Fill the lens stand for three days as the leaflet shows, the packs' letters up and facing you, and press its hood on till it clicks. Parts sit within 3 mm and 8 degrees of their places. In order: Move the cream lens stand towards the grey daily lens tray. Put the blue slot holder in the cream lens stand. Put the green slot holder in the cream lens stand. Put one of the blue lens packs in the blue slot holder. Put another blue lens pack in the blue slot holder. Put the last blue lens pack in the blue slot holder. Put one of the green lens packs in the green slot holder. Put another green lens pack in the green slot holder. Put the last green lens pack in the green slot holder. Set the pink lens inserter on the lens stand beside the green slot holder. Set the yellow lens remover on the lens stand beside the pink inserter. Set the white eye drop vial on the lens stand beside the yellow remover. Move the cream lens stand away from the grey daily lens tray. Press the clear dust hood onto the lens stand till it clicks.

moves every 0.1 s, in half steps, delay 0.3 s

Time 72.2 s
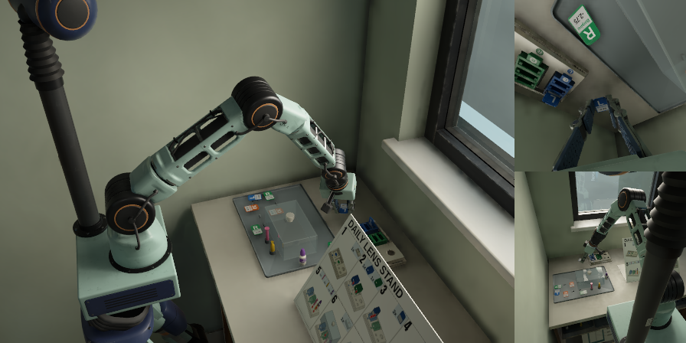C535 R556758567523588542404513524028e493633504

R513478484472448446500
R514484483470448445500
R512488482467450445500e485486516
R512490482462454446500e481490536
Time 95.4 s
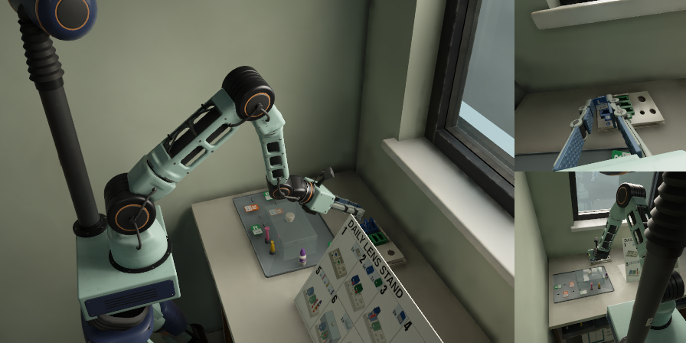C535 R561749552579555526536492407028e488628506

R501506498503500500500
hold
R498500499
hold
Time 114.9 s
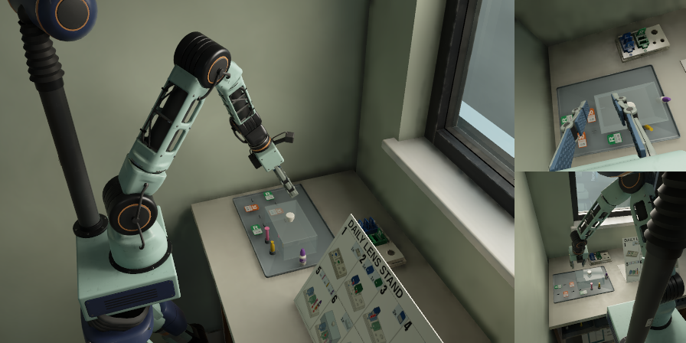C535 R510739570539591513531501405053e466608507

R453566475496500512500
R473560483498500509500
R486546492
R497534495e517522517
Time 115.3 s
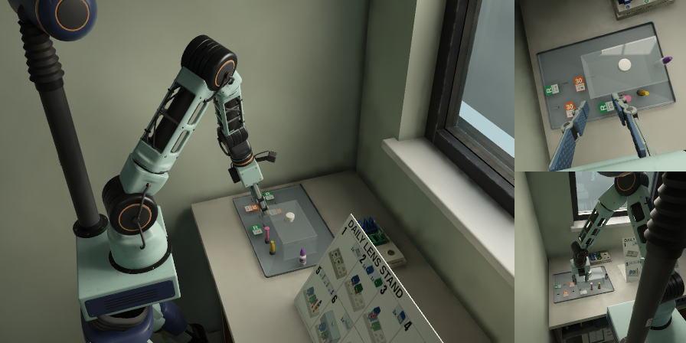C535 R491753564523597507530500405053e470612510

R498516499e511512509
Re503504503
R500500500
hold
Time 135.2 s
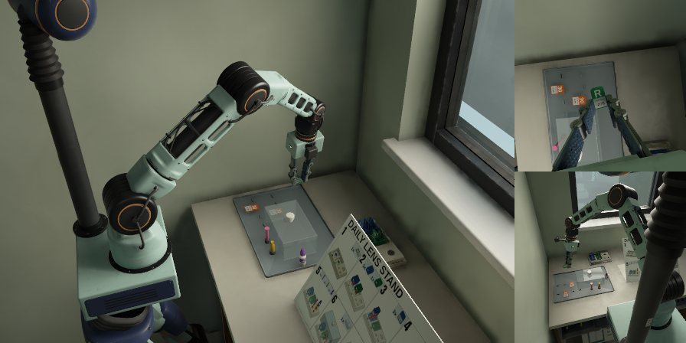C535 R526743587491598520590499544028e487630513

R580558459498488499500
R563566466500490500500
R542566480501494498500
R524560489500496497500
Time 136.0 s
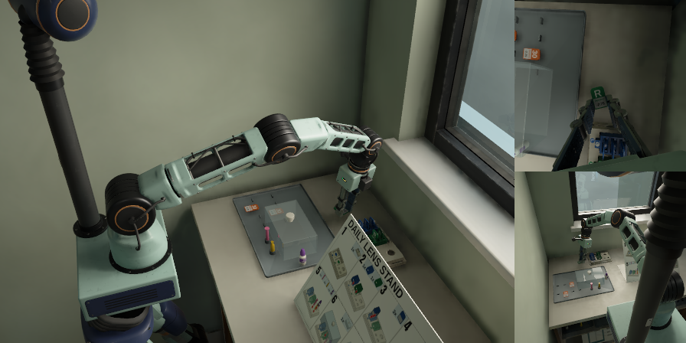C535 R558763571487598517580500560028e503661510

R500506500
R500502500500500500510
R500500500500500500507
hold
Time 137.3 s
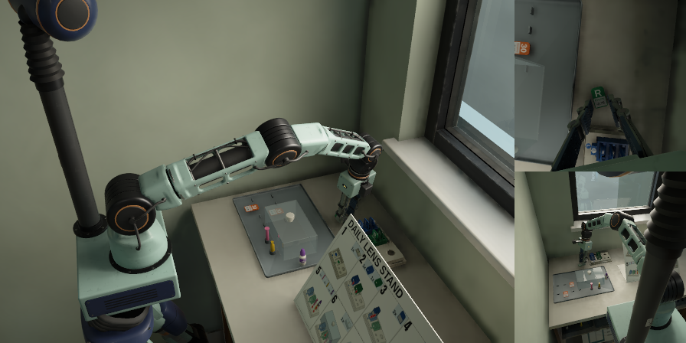C535 R559767571489598517580499560035e503662510

R486498520451500465500
R488500518451500463500e437516606
R489500517457500468500
R492502514463500473500
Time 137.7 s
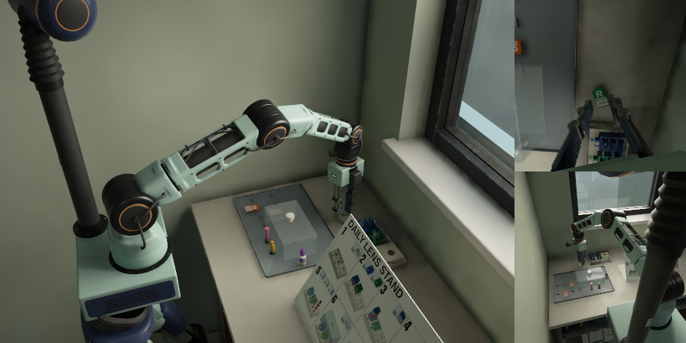C535 R556765573504600495580500560035e496656524

R491506511474500479500
R492508509483498486500
R497506503491498492500
hold
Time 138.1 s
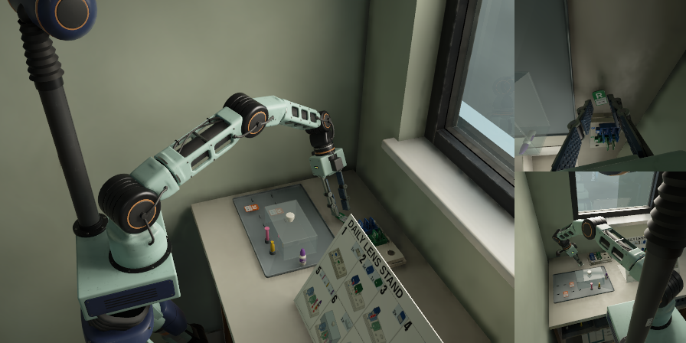C535 R554765577527589464580500560035e483662544

hold
hold
R500508500
R500514500
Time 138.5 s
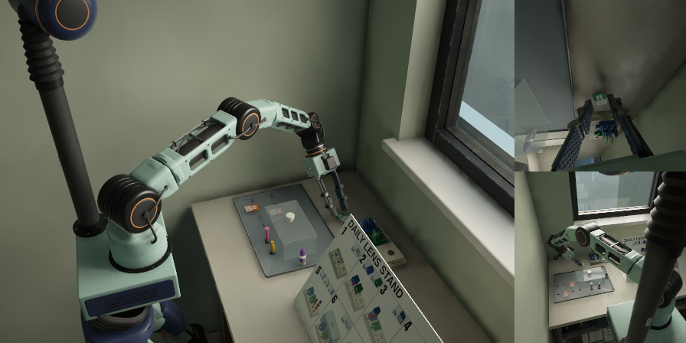C535 R553766578533584457580499561035e480667548

R500516500
R500512500
R500506500
R500502500
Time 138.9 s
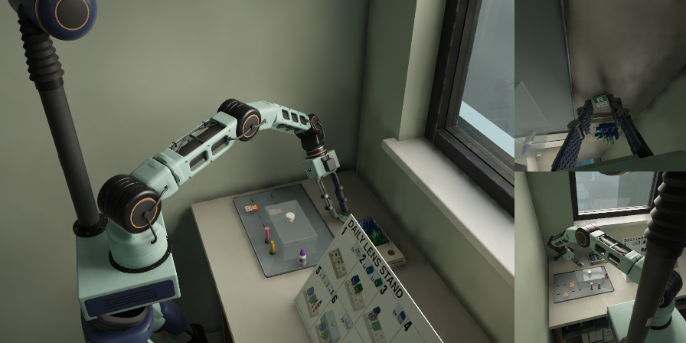C535 R553768578533584457579499561035e480668549

hold
R500500500500500500485
hold
hold
hold
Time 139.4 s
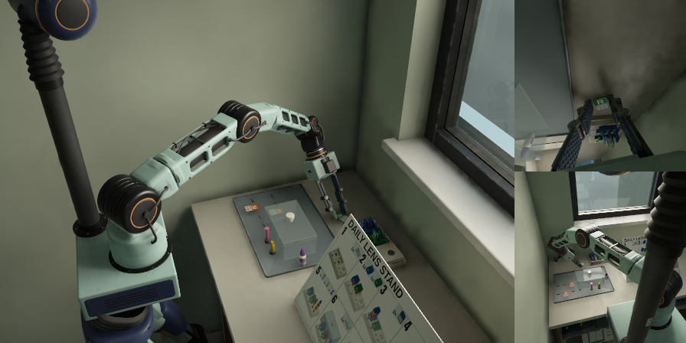C535 R553770578533584457579499561035e480669549

hold
R500500500500500500492
hold
hold
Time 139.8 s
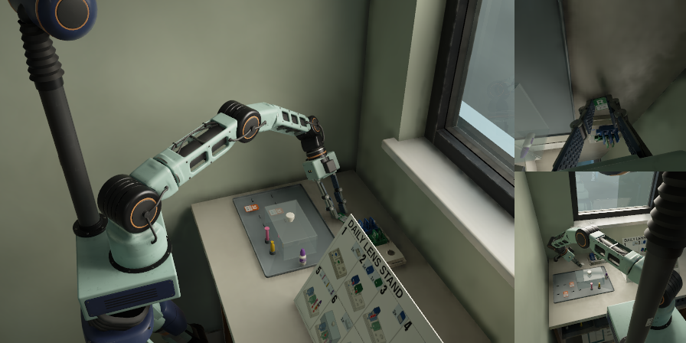C535 R553770578533584457579499561028e480669549

R500492500
R500480500
R501466498502502501500
R501456496503506503500
R502442488509516508500
R504428480518528512500
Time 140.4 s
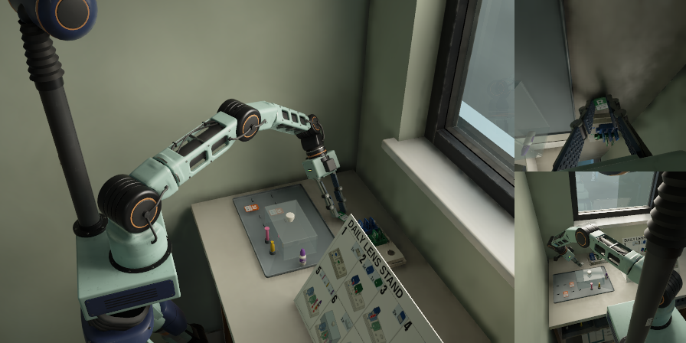C535 R553768578533584458579499561028e480668549

R508428468530542517500
R509440461539552519500
R511454458546556516500
R511464458548558511500
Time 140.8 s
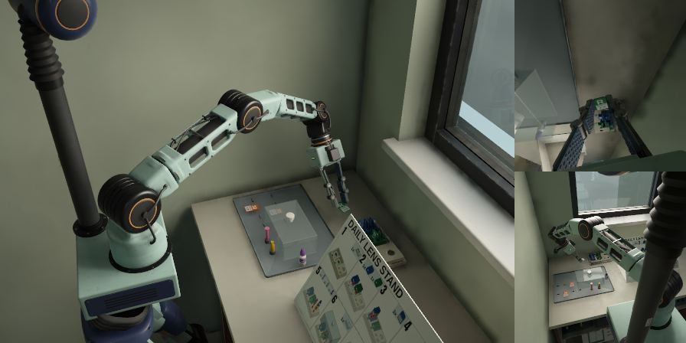C535 R554755576524589461586499551028e482658543

R513474459549558506500e521428391
R513482459548558501500e510428389
R511488460546556494500e495430398
R511490460544554490500
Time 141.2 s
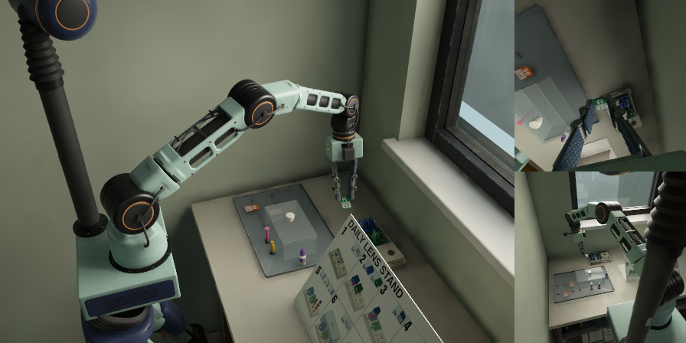C535 R556744567503599487599499512028e490643525

R513494462541552487500
R515500463539550483500
R513504464535548479500
R513506464530546478500
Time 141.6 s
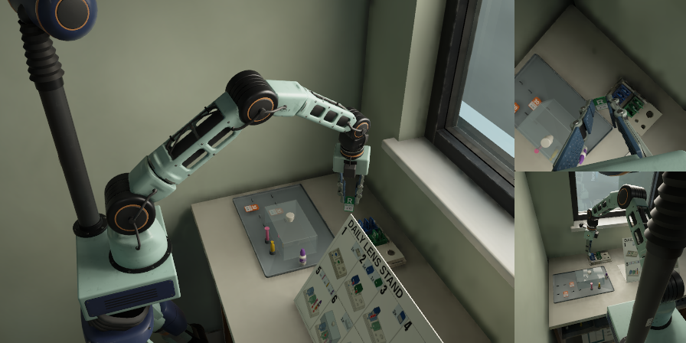C535 R559741558508597521595499469028e490628502

R512508466528544479500
R514510467524542476500
R512514469521540474500
R511518470518540471500e523528472
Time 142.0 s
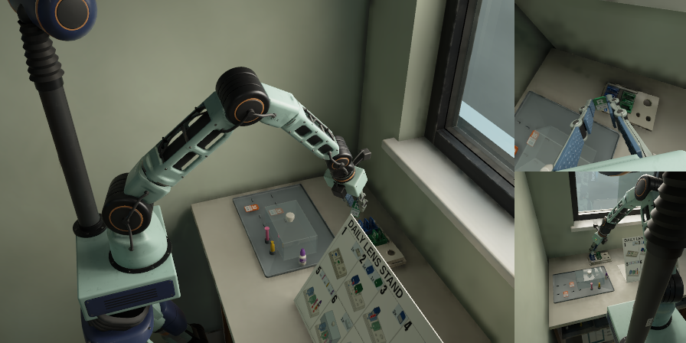C535 R562741550534586539577499436028e486621487

R510522472516536474500e529536490
R510524475512532476500
R510526478509526479500
R505528484505520484500
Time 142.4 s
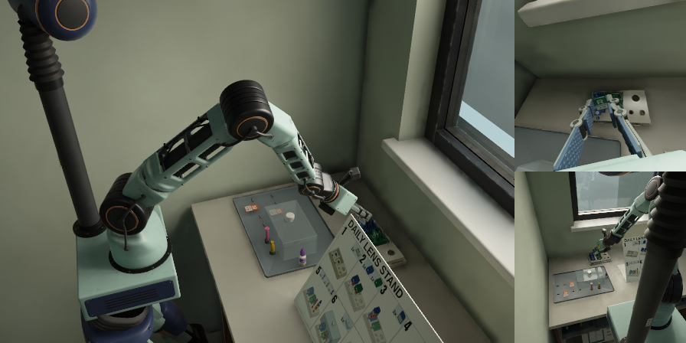C535 R564744542561570538553500415028e489624478

R503528490503514490500
R501526496502508494500
R501514496
hold
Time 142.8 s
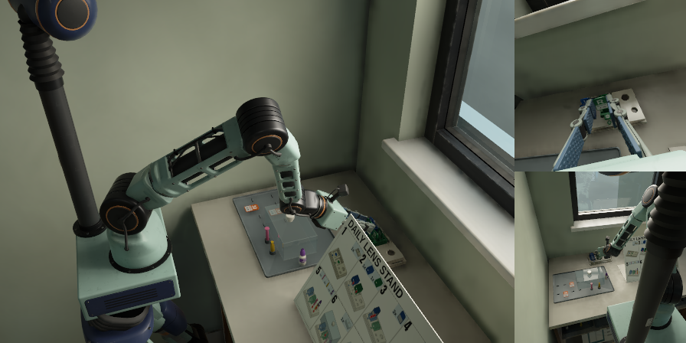C535 R566750538577557529535500406028e496634478

hold
hold
R500502500
R502506501498500499500
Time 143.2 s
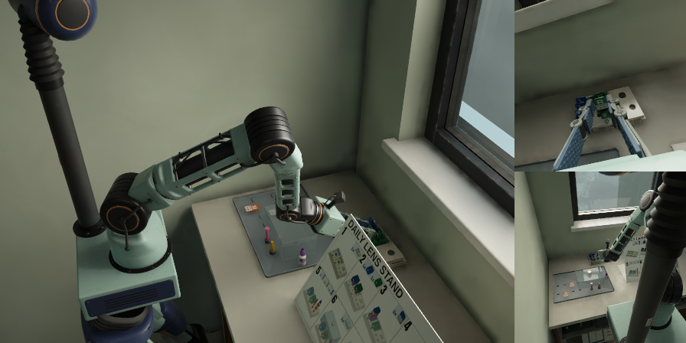C535 R566753537580554526531500405028e499638479

R502508501
R502510501
R500508500
R500508500
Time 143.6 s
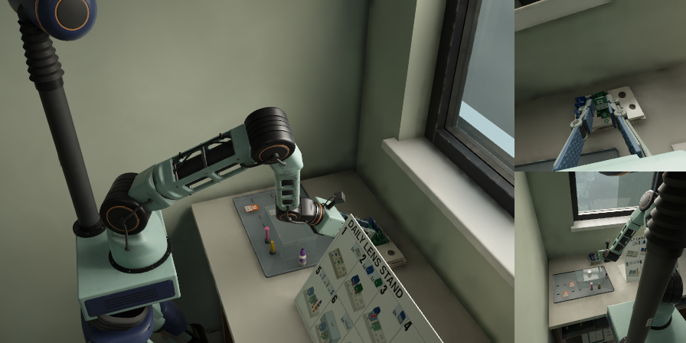C535 R566754537580554526531500405028e499639479

R500510500
R500510500
R500510500
R500508500
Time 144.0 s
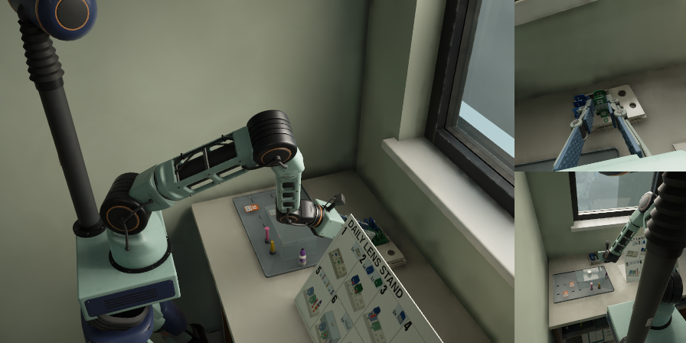C535 R566756537580554526531499405028e500641479

R500508500
R499510502
R499510502
R500510500
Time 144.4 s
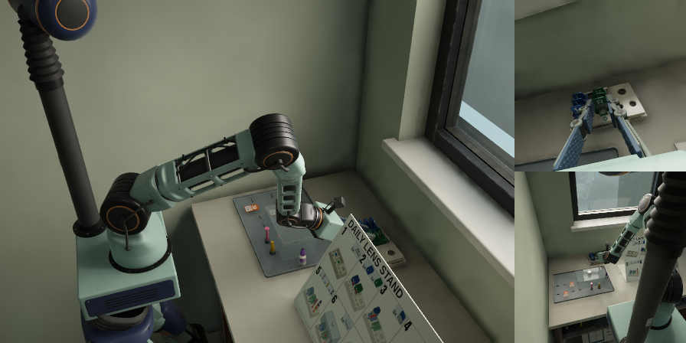C535 R566758537580554526531499405028e501643479

R500508500
hold
R500504500500500500510
R500504500500500500506
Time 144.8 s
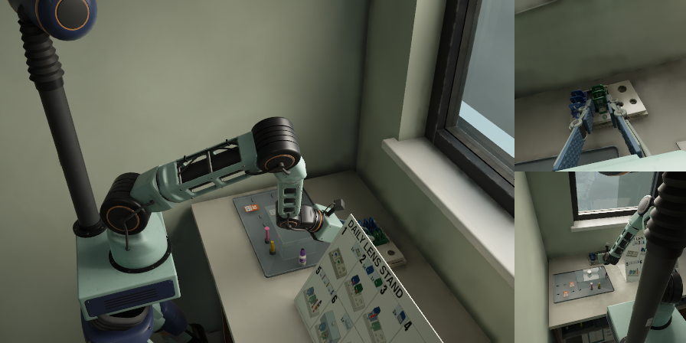C535 R566760537580554526531499405028e502645480

hold
hold
hold
hold
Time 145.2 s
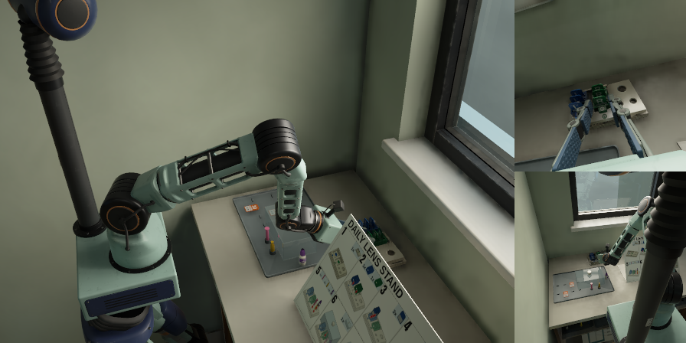C535 R566761537580554526531499405038e502646480

hold
hold
hold
hold
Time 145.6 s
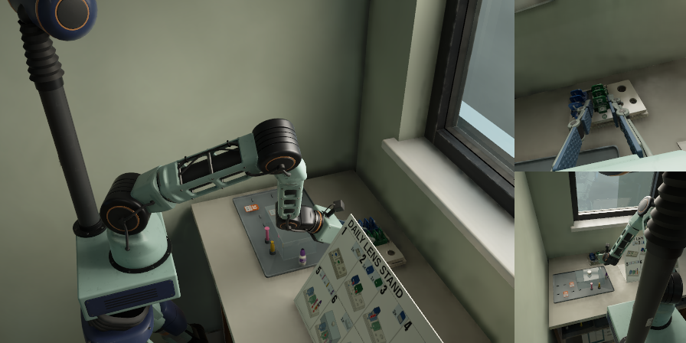C535 R566761537580554526531499405034e502645480

R500488500
R500476500
R500466500
R498462499
R490454500500500503500
R476446504499502507500
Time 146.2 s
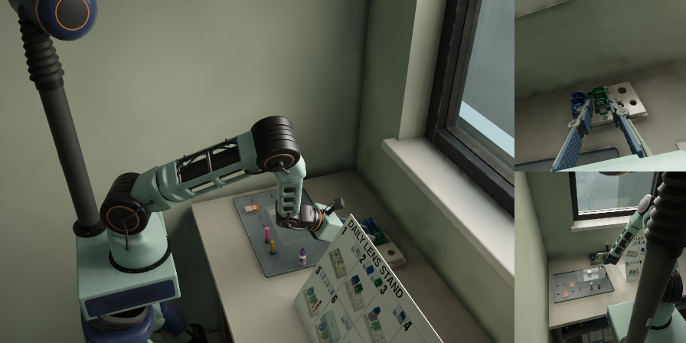C535 R566758537580554526531499405034e501643479

R444442512497502513500e444416524
R415446516493502518492
R392458519492502522500
R381474520493502528500
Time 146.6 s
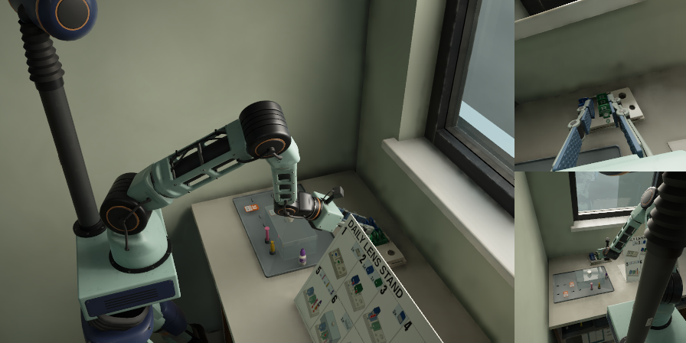C535 R564748537579556526531500405034e495633479

R376488520492502529500
R374498522492504529500
R377508522490504528500
R377516522490502528500
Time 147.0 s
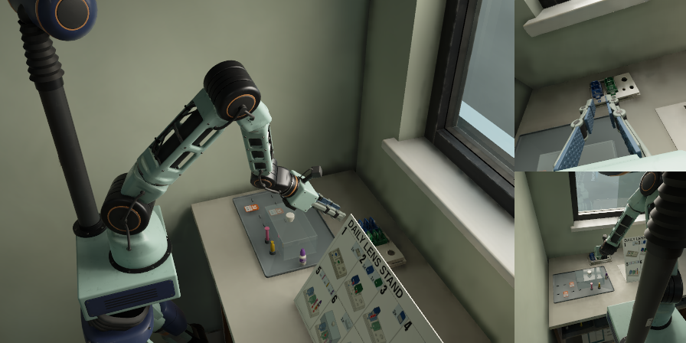C535 R542739541569569522530501405026e479614486

R386528521491502527500
R398538518494502523500
R415546513494502521500
R438546509495502516500
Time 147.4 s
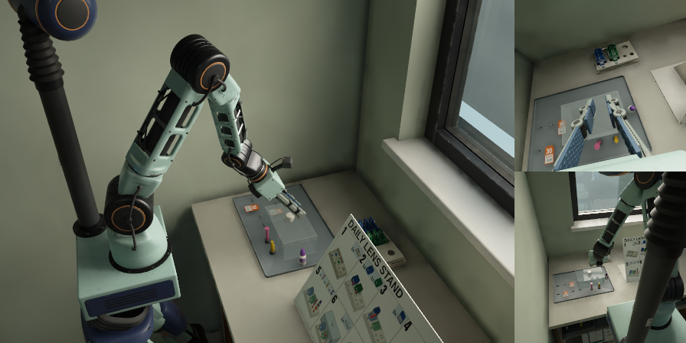C535 R514740545554583516528500404026e465604495

R464542507
R482534503499500504500
R492518501500500503500
R499506502
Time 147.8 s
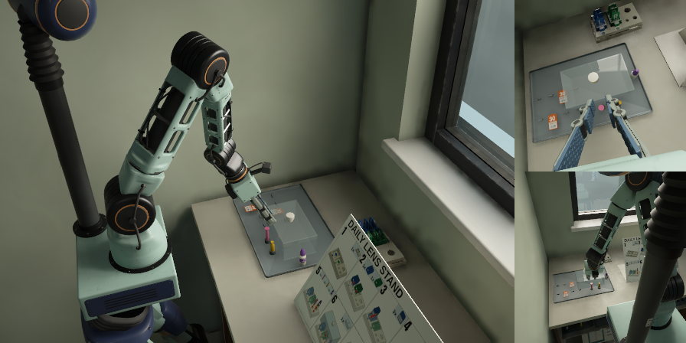C535 R496749548542590511526500403026e466607502

hold
hold
R501502498
R501508498
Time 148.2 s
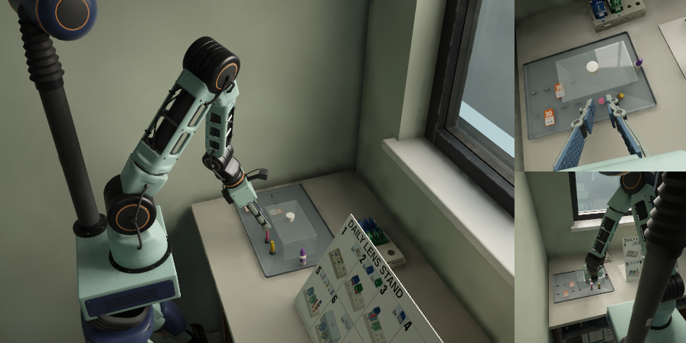C535 R493754549540591511526500403026e471610505

R500530500
R500548500500498500500
R500546500
R498532499
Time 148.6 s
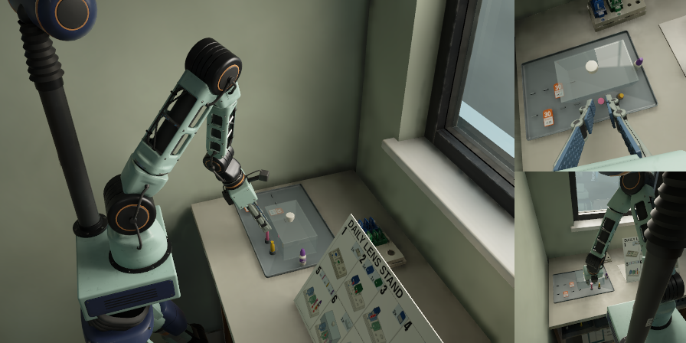C535 R494755549540591511526500403026e472611505

R498522499
R500514500
R500506500
hold
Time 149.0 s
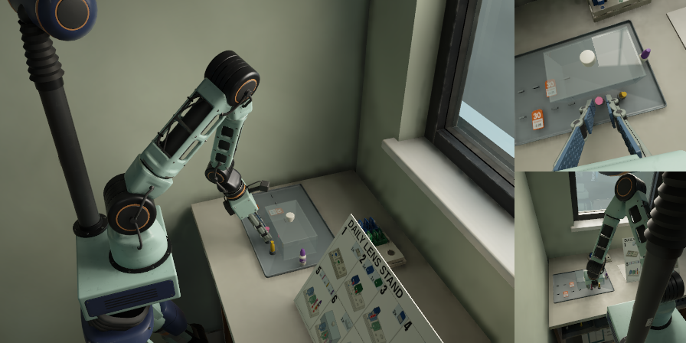C535 R493764548540591511527500404026e480620508

hold
R500500500500500500474
hold
hold
hold
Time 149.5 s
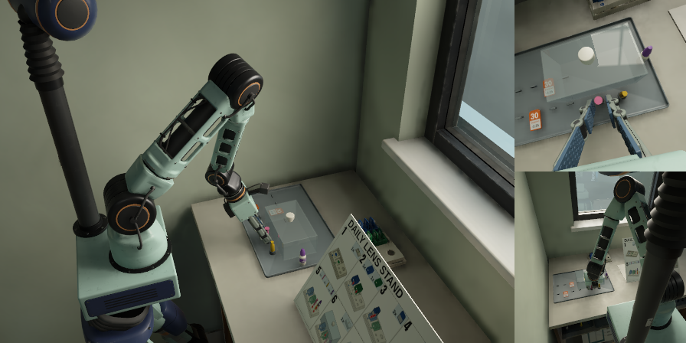C535 R494766548540591511526500404026e482622509

hold
hold
hold
hold
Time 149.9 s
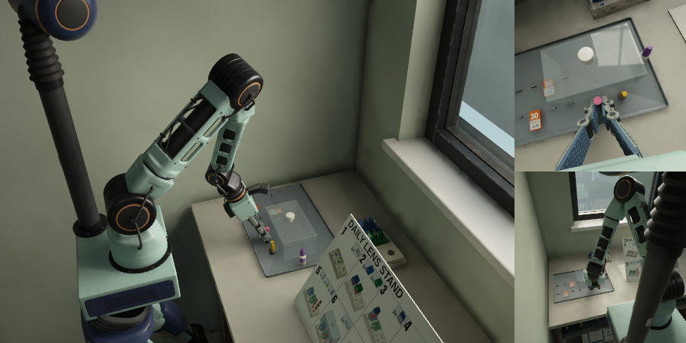C535 R494766548540591511526500404008e482622509

R500480500
R500458500
R500442500
R500434500
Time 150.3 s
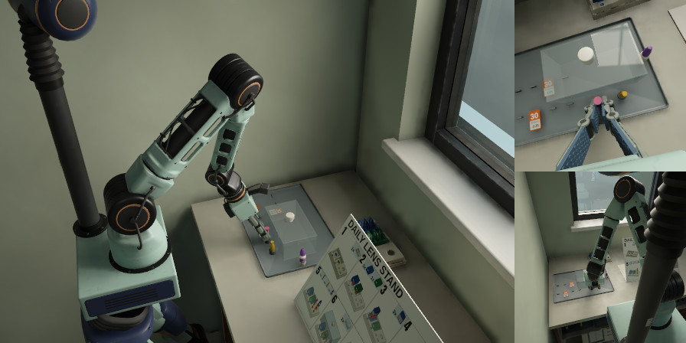C535 R494766548540591511526500404007e482622509

R501426498
R504422501
R514424511501490496500
R531428520503476493500
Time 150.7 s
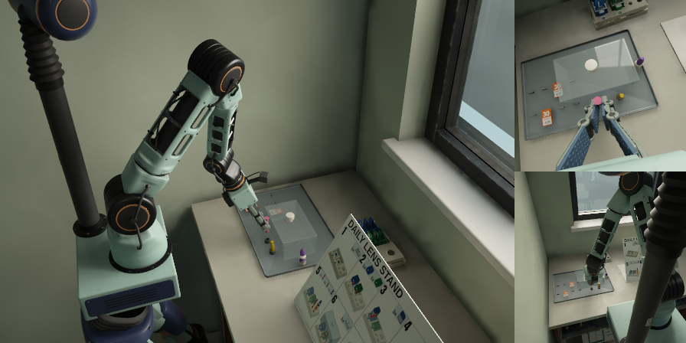C535 R494754548540591511527500404007e471610504

R554440526504462488500
R572446532504450483500
R580458528502444481500
R582466523501444483500
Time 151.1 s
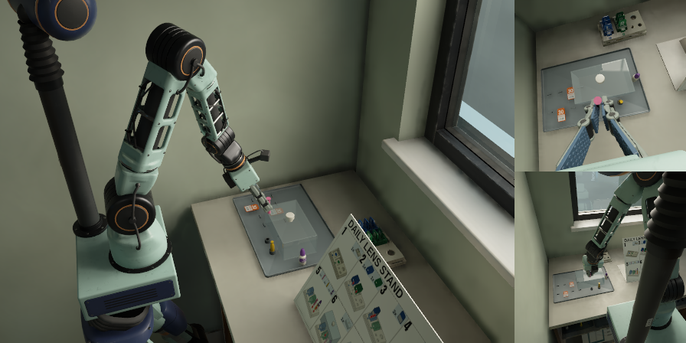C535 R497737550541590515535500406007e453599497

R588474515499442486500
R593480509494440488500
R597486501492440491500
R594494491491444495500
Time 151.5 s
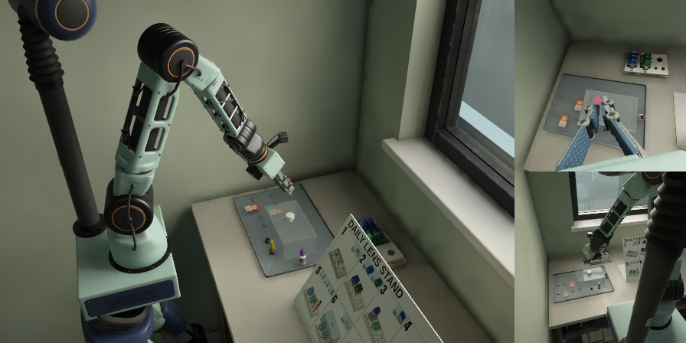C535 R513728557542584534569495427007e452598492

R594502479490446500500
R592508472490448502500
R587516462489452507500
R586524454491456508500
